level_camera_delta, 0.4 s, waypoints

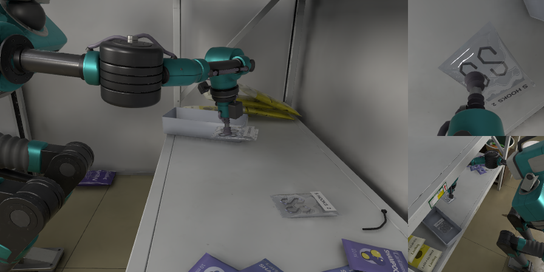R 69 262 708, 13 98 12, 65 -18 74, 0. Camera 759, 1 36 93, 100 -3 0

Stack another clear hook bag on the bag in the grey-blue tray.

R431484645502501502500
